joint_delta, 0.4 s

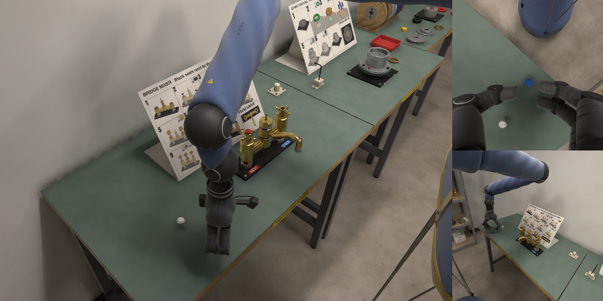R joints 84 13 -115 109 -67 -14 74, 566 61 59, -1 0 -100, -36 93 0, 32, tips 0 -28 159, 15 26 160, -15 26 160. Torso joints 903. Camera 312 507 844, 34 -64 -69, -88 -47 0

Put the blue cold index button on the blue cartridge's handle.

R491497496493508489495501t500499500i500500500m500500500
